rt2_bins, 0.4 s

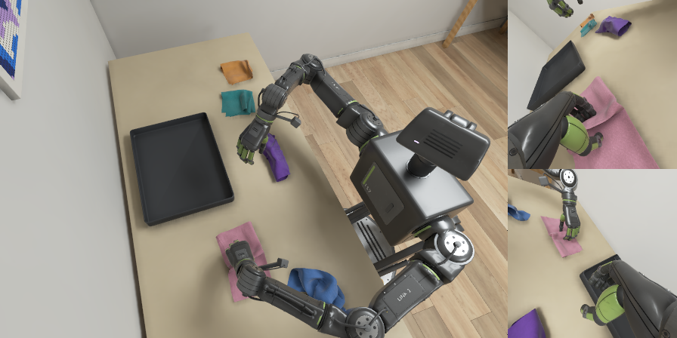R 410 -283 950, -1 0 -100, 87 49 0, 40, tips 15 19 124, 21 74 125, 4 74 125, -12 75 122, -27 77 110. L 549 0 795, 1 -3 -100, 0 100 -3, 36, tips 16 -24 123, 21 -74 125, 4 -77 125, -12 -75 122, -28 -77 110. Base. Camera 618 276 1835, -18 -49 -85, -94 33 0

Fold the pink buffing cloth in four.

0 128 128 128 128 128 128 150 128 128 128 128 128 128 128 128 128 128 128 128 128 128 128 129 131 128 128 128 128 124 127 129 128 129 127 128 128 127 128 128 129 128 128 130 128 128 128 128
